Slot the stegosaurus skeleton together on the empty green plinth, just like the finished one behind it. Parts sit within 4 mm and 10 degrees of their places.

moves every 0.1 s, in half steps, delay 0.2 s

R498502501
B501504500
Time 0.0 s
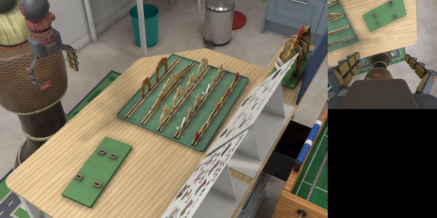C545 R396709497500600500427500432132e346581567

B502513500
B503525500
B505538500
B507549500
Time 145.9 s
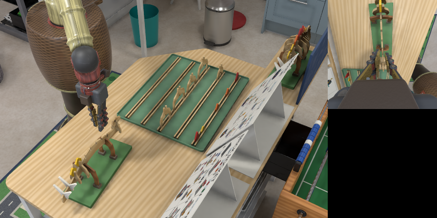C545 R433740474500600499410500544016e404612556

R524534554
R512530528
R502518511
hold
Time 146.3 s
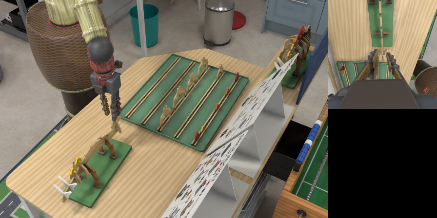C545 R441746490500600500410500544026e408609562

hold
hold
hold
hold
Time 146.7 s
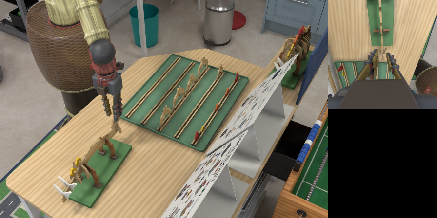C545 R441748491500600500410500544026e408610562

R500502500
hold
R498502501
hold
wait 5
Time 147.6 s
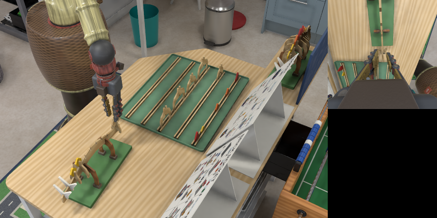C545 R441748491500600500410500544026e408610562

R499514503501498502500
R501526504501496504500
R501532504
R501528502
R498518501
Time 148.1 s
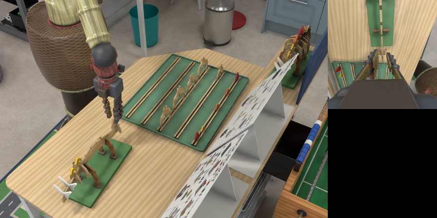C545 R441752491498600501410498543026e409612561

hold
hold
R499500503500500500474
hold
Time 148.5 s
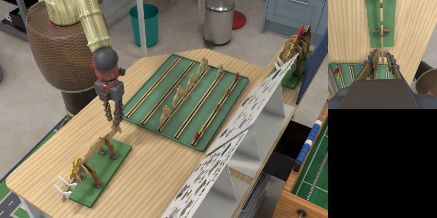C545 R441755491498600500409498542026e410614559

hold
hold
hold
hold
hold
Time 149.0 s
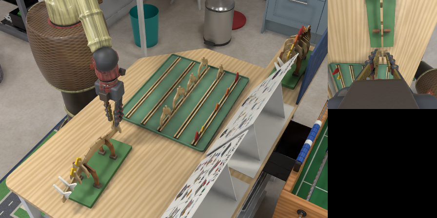C545 R441755491498600501409498542019e410614559

hold
hold
hold
hold
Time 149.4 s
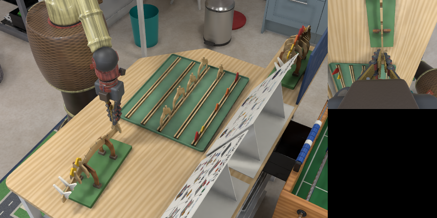C545 R441755491498600501409498542006e410614559

hold
R498500501
R496500498497500499500
R495500496496500501500
R495502493494500502500
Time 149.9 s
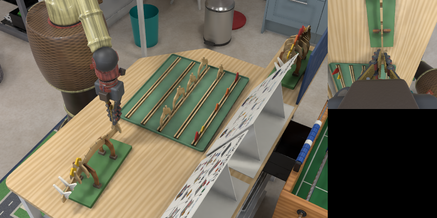C545 R441754491498600500409498542005e410614559

R494502492495500503500
R493504490
R494506492
R495510493
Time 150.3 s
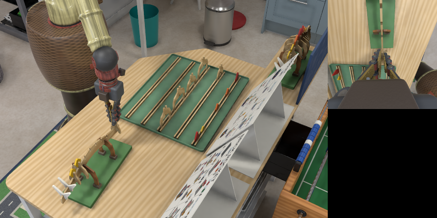C545 R441754490497600499410498542005e410614559

R497514495
R498516497
R496514498496500501500
hold
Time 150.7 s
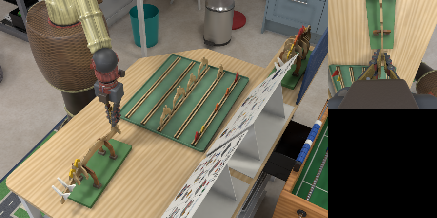C545 R440756489497600499410498543005e410615558

hold
hold
R497504499
R498500501
R501498504
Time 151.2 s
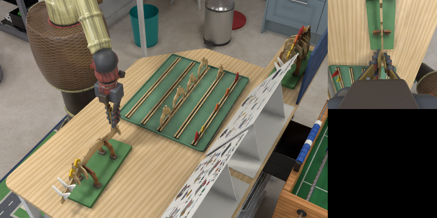C545 R440756489497600498410498543005e411615558

R503498508
R502498511
R502500511
R501500509
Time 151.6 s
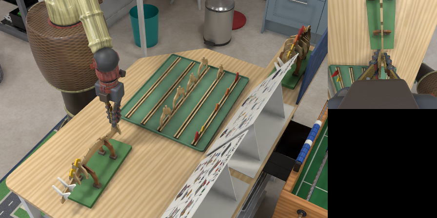C545 R441756490497600497410498543005e411614559

hold
R499500503
hold
hold
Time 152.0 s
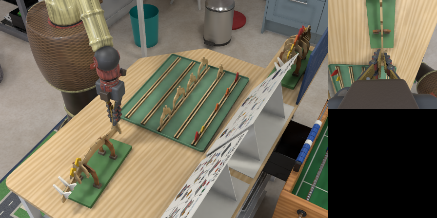C545 R441756491497600497410498543005e411614560

R499502503498500501510
hold
R499500503500500500500
R498500501
hold
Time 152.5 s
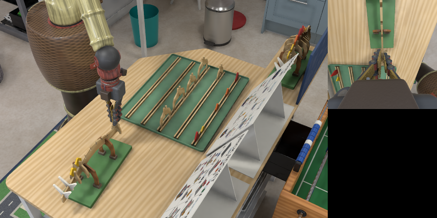C545 R441756491496600497410498543008e411613560

hold
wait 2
R498482501
R505464504
R531456517499502498500
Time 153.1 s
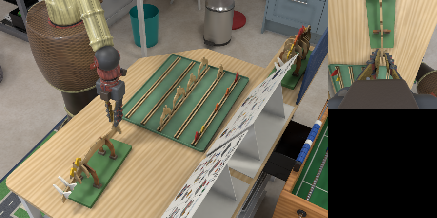C545 R441756491496600497410498543016e411614560

R559464537502504499500
R583480547503506498500
R593496551503506498510
R594510552501504497500
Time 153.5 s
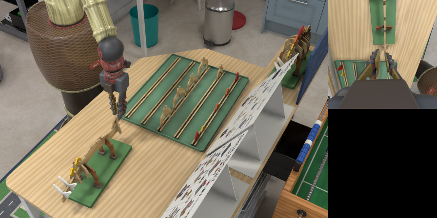C545 R448748495497600497410499544016e413609565

R592516553501504497500
R592522553502504496500
R590526550502506496500
R583536547502506496500
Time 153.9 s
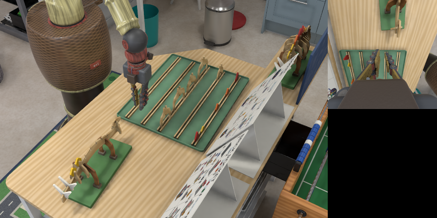C545 R468748506498600498412499547018e422610570

R573540542502504496500
R549542529
R525534515501502497500
R506520505
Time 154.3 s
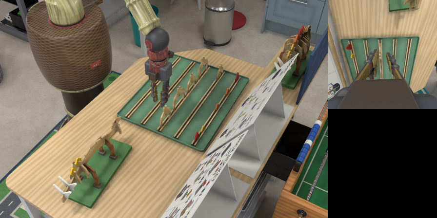C545 R486755516499600500414500550026e433616572

hold
hold
hold
hold
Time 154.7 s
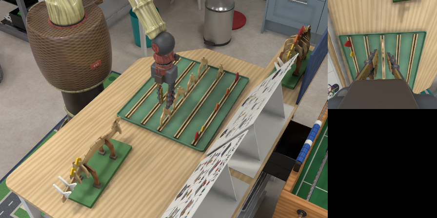C545 R490760518500600500414500551026e436619572

hold
hold
R496502501
hold
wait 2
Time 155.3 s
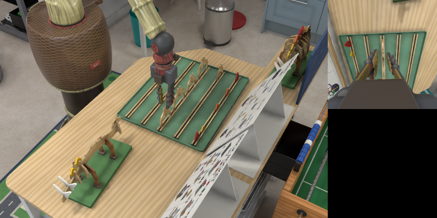C545 R489760518500600500414500551026e436619572

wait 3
R497510502
R498520504
R498530504
R498532501
R498530501
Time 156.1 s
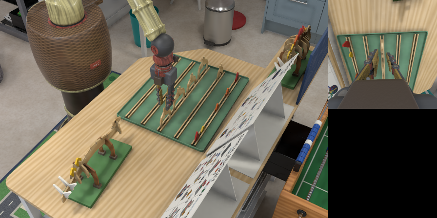C545 R489763518500600500414500551026e436620571

R498522501
R498510501
hold
R497500502499500498474
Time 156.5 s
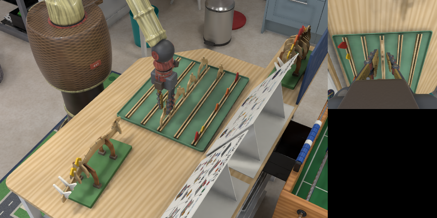C545 R489768518500600500414500551026e438624569

hold
hold
R499500498
hold
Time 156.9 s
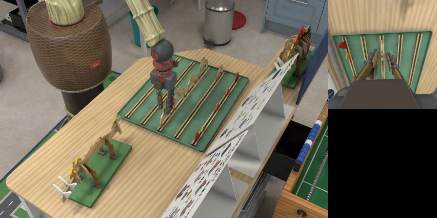C545 R489768518501600500414501551025e438624570

hold
R498500501
hold
hold
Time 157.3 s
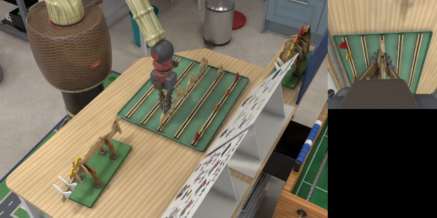C545 R489768518501600500414501551006e438624569

hold
hold
hold
R498482501
R497464499
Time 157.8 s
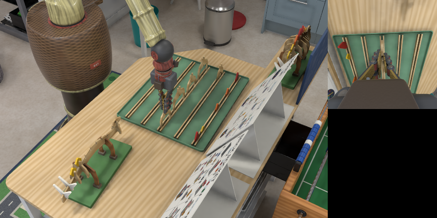C545 R489768518501600500414501551005e438624570

R489446491500492500500
R477444484501482502500
R469446473501474502500
R461454464501468502500
